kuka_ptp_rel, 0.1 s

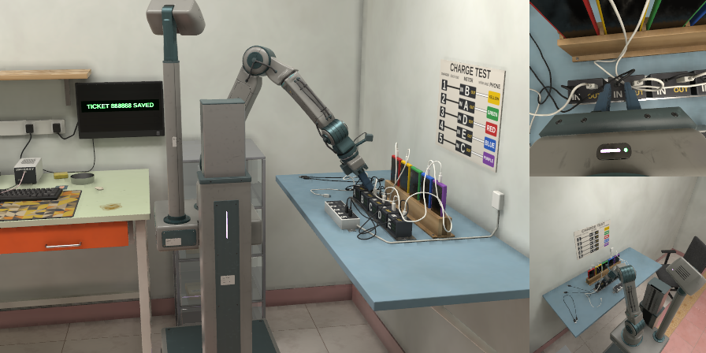R joints 96 18 -25 119 60 25 -78, -130 -495 80, -1 -54 -84, -100 1 0, 24. Torso joints 410. Base. Camera -2159 247 670, 95 -18 -25, -19 -98 0

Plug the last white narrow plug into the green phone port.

PTP_REL {A1 -0.83, A2 -1.27, A3 -1.07, A4 0.22, A5 -2.13, A6 0.63, A7 1.89}
